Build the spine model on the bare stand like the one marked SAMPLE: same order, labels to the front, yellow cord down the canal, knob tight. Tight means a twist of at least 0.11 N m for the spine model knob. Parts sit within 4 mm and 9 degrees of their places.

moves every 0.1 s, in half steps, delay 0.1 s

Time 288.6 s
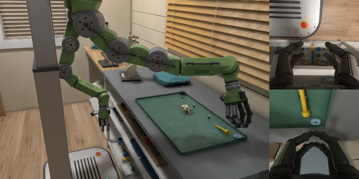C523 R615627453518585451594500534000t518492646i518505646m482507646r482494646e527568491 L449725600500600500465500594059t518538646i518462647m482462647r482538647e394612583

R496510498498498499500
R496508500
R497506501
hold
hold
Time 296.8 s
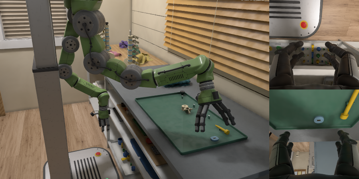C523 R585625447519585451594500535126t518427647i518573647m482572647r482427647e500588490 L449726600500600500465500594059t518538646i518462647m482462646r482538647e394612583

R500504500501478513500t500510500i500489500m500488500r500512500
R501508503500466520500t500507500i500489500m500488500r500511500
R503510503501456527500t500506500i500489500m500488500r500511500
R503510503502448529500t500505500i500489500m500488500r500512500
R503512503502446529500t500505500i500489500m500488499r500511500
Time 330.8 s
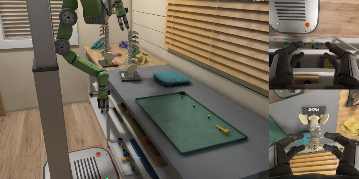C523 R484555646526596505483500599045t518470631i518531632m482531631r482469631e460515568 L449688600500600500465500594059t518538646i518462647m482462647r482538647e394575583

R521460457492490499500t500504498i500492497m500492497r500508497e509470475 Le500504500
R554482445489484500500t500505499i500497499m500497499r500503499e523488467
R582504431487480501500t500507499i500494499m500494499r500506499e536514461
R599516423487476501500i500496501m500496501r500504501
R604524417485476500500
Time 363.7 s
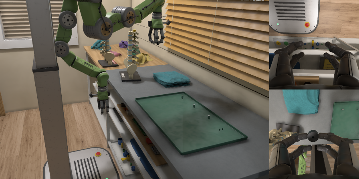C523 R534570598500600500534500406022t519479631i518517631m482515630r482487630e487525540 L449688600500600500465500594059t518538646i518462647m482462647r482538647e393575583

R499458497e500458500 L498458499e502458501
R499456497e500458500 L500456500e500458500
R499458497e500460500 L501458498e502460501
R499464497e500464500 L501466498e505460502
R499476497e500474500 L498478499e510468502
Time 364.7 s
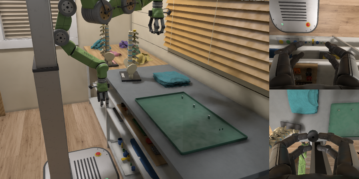C523 R534557598500600500534500406022t519479631i518517631m482515630r482487630e487513540 L449675600500600500465500594059t518538646i518462647m482462647r482538647e394561583

R488496503500492500500
R476494509500482500500
R463490521500468500500
R449488532500456500500
R435484548500444500500
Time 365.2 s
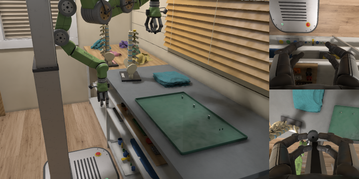C523 R527556602500600499554500416022t519479631i518517631m482515630r482487630e484511541 L449675600500600500465500594059t518538646i518462647m482462646r482538647e394561583

R429480558500436500500
R428476569502430501500m500499500
R430476576502430501500
R433474584502434501500e483474558
R439472585502438501500e485472563
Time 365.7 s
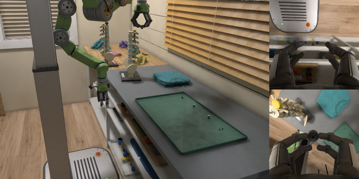C523 R509550621500600499593500462022t519479631i518517631m482514630r482487630e478503553 L449675600500600500465500594059t518538646i518462647m482462646r482538647e394562583

R443472580502444501500e485476563 Le498500499
R450474574503452499500
R458480562504462500500m500501500
R466486548504470502500
R477494532502480501500
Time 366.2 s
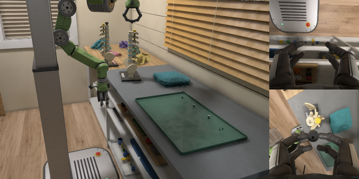C523 R497545640500600499600500503022t519479631i518517631m482515630r482487630e475495568 L449675600500600500465500594059t518538646i518462647m482462646r482538647e394562583

R487500520503488499500e496502518 Le501498498
R494508508m500499499r500500499e498514510
R497510501502498501500i501496498e500518504
R499508497m500499500r500501499
R499504497t500504499i501495498m500499500
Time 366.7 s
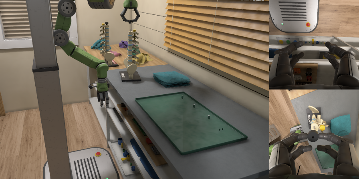C523 R495547644500600500600500509022t519479631i518517631m482514629r482487630e474497570 L449675600500600500465500594059t518538646i518462647m482462647r482538647e393562583

Rm500498499r500502499
Ri501495498
Ri501495498m500499500r500501500
Rt500502499i501496498m500501501r500499501
Ri501496498
hold
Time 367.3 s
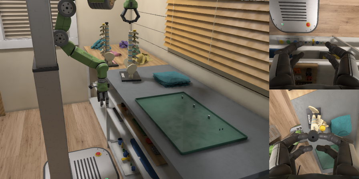C523 R495547644500600500600500509022t519479632i518517631m482513630r482488630e474497570 L449675600500600500465500594059t518538646i518462647m482462647r482538647e393562583

Ri501497499
Rm500501501r500499501
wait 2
Rm500501500r500499500
hold
R498498495
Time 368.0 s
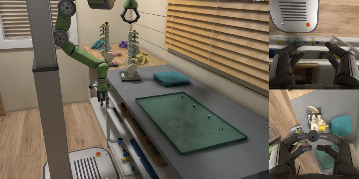C523 R495547644500600500600500509022t519479631i518517631m482515630r482486630e474497570 L449675600500600500465500594059t518538646i518462647m482462647r482538647e393562583

hold
R500498496
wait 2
R499508497
R501520498
R503532499
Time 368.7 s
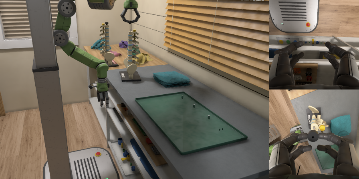C523 R495549644500600500600500509022t519479631i518517631m482515630r482486630e474499570 L449675600500600500465500594059t518538646i518462647m482462646r482538647e393562583

R503534499
R501532498
R499524497
R500516496
R500508496
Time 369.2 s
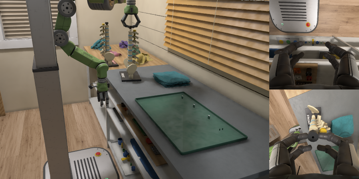C523 R496557644500600500600500509022t519479631i518517631m482515630r482486630e474503570 L449675600500600500465500594059t518538646i518462647m482462646r482538647e393562583

R499504497
hold
R499498497
hold
hold
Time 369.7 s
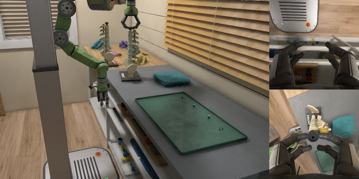C523 R496558644500600500600500509022t519479631i518517631m482515630r482486630e474504570 L449675600500600500465500594059t518538646i518462647m482462647r482538647e393562583

R499500497
R499504497
R499504497
R498504495498504499500
R495502496498526499500
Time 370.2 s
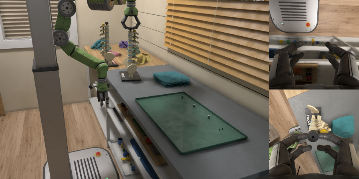C523 R496559644500600500600500509022t519479631i518517631m482515630r482486630e474504570 L449675600500600500465500594059t518538646i518462647m482462647r482538647e393562583

R490500498500554500500r500501500
R487500499501582498500i501497499m500499500
R486500503501600498500i501497499
R484500506500608500500i501496498m500499499r500501499
R487500510500612500500i501497499
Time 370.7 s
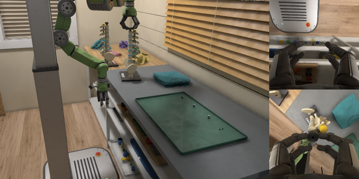C523 R493559644500600500584500446022t519479631i518517631m482514630r482487630e473507571 L449675600500600500465500594059t518538646i518462647m482462646r482538647e393562583

R490500513500610500500i501497499
R492498514502610501500i501496499
R494498513502610501500t500503499i501496498
R494498513500610500500i501495498
R495498515500610500500i501496498
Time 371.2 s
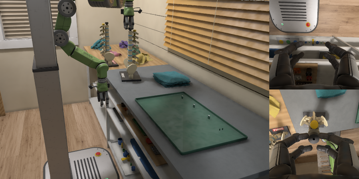C523 R492559648500600500499500400021t519481631i518518631m482514629r482487630e473507575 L449675600500600500465500594059t518538646i518462647m482462647r482538647e393562583

R500498515500610500500t499500500r500499501
R503498514500610500500i500495499m500501501
R507498514501610498500i500495499
R512498512503610499500
R516500509503610499500
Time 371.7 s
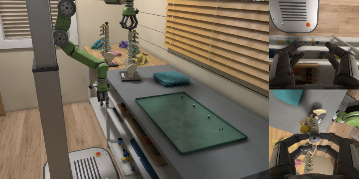C523 R493559652500600500410500457023t518481631i518520632m482514630r482487630e474503577 L449675600500600500465500594059t518538646i518462647m482462647r482538647e393562583

R518500504500610500500
R520498500500608500500r500499500
R519498495500610500500
R519498491503610499500
R516498488501610498500
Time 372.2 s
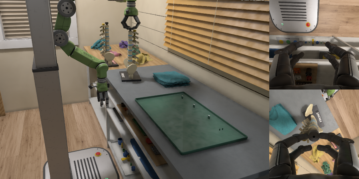C523 R497559652500600500410500545023t518480631i518519632m482515630r482486630e476501578 L449675600500600500465500594059t518538646i518462647m482462647r482538647e393562583

R514498484500610500500r500501499
R511498481500610500500t501502499i499495498m500499499
R509498480500610500500i499495498
R504498480500610500500i499495498r500501500
R499498478500610500500i499495498r500501500
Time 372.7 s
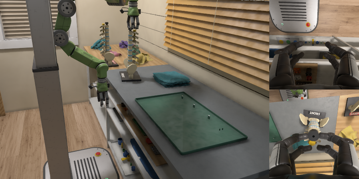C523 R500559649500600500490500600022t519480631i518518632m482514630r482487630e477508575 L449675600500600500465500594059t518538646i518462647m482462646r482538647e393562583

R494498478500610500500i499495498m500499500
R493498482500608500500i499495498
R491498485500592500500i499496498
R491498490500570500500i499497498m500501500
R494498493500540500500t500502499i499497498r500499500
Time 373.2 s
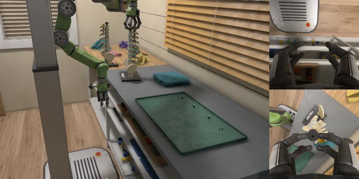C523 R498559645500600500577500564022t519479631i518517632m482513630r482487630e476514573 L449675600500600500465500594059t518538646i518462647m482462647r482538647e393562583

R497498497i499497498
Ri499497499m500501501
hold
Rt500504499i499496499m500499500r500501500
Ri499496498m500498499
Ri499496498
Ri499496498
Rt500502499i500497499m500501500
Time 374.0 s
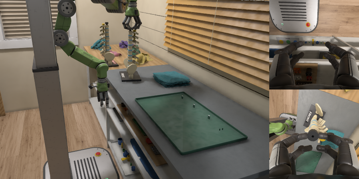C523 R498559645500600500581500559023t519478631i518517632m482513629r482488630e476515573 L449675600500600500465500594059t518538646i518462647m482462646r482538647e393562583

Rt500501500i500499500m500501500
R498498499500498500500t500499500i500501500r500499500
R498498499500496500500t500499500m500502500r500498500
R501498498500492500500t500498499i500502499m500502500r500497500
R503498499500472500500t500498499i500503499m500503500r500497500
R504498502500448500500t500494500i500507499m500508500r500492500
R506500507500422500500i500508500m500510501r500490501
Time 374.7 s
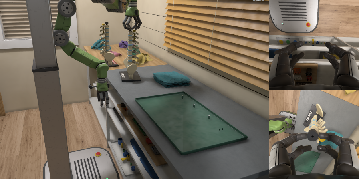C523 R498559645500600500571500571028t519476631i518520631m482516629r482485630e476513573 L449675600500600500465500594059t518538646i518462647m482462646r482538647e393562583

R507498509500400500500t500498500i500506500r500491501
R503496512500390500500t500501500m500505501
R501498513502388501500r500497500
R496498514502388501500
R493498512503388499500m500501500r500499500
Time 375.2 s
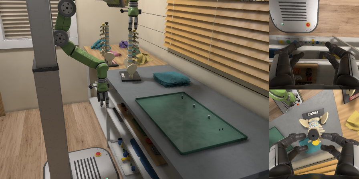C523 R500559649500600500475500597037t519473631i518526631m482525631r482474630e477505576 L449675600500600500465500594059t518538646i518462647m482462646r482538647e393562583

R488496512501388498500t500501499
R487498510500388500500
R486496507500388500500
R483498504500388500500
R482498501502386501500
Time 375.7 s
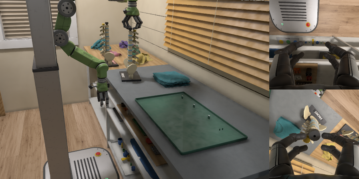C523 R496559653500600500404500528037t519474630i518526631m482526631r482474630e476498578 L449675600500600500465500594059t518538646i518462647m482462646r482538647e393562583

R482498496502388501500
R482500492500388500500e491522496 Le501498498
R482498490500388500500
R482498486500388500500
R486498483500388500500
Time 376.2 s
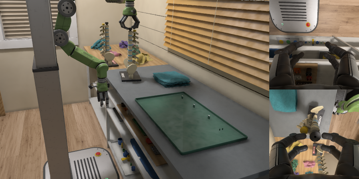C523 R493559652500600500420500440037t519474630i518526631m482526631r482474630e473504577 L449675600500600500465500594059t518538646i518462647m482462646r482538647e393562583

R488498482500386500500
R492498479500386500500
R496498479500388500500
R500498480500388500500
R503498479500388500500
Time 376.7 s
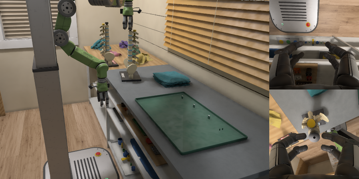C523 R491559648500600500511500401037t519474630i518526631m482526631r482474630e472508573 L449675600500600500465500594059t518538646i518462647m482462647r482538647e393562583

R506500481500388500500
R510498482500388500500e505496489
R513498486500386500500e504496495
R514498489500386500500e506488496 Le503498499
R515500491500390500500
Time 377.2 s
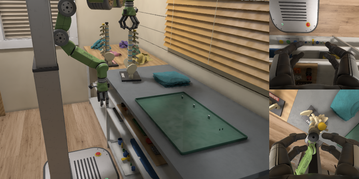C523 R494559644500600500595500469037t519474630i518526631m482526631r482474630e473507570 L449675600500600500465500594059t518538646i518462647m482462647r482538647e394561583

R511498494500406500500
R508496497500428500500t500503500i500497499m500497500r500503500
R505498498500460500500t500505500i500494499m500495500r500505500
R501498498
R499498497500498500500i500495500m500495500r500505500
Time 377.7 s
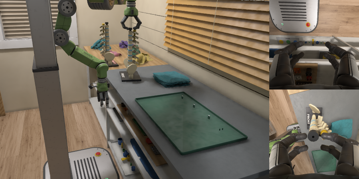C523 R496559644500600499598500522030t519477630i518523630m482523631r482477630e475503570 L449675600500600500465500594059t518538646i518462647m482462647r482538647e394561583

Rt499497500i500495500m500495500r500505500
Rt499498500i500498500m500498500r500502500
Rt500503498i500494497m500494497r500506497
Rt500510495i500486492m500487492r500513492
Rt500515492i500479487m500480487r500520487
